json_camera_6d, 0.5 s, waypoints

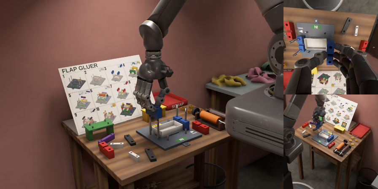R 43 37 1133, 0 96 29, -83 16 -53, 16, tips 0 -22 176, 30 17 178, 0 17 178, -30 17 178. Base. Camera 547, -4 -95 -32
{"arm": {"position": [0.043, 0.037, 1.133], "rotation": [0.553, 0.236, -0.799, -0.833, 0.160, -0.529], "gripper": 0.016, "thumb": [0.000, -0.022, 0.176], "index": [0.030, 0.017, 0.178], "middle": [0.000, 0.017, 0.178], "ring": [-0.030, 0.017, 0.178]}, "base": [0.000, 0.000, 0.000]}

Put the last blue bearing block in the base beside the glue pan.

{"arm": {"position": [0.045, 0.075, 1.146], "rotation": [0.553, 0.236, -0.799, -0.833, 0.160, -0.529], "gripper": 0.001, "thumb": [0.000, -0.008, 0.170], "index": [0.030, 0.010, 0.175], "middle": [0.000, 0.011, 0.175], "ring": [-0.030, 0.008, 0.175]}, "base": [0.000, 0.000, 0.000]}
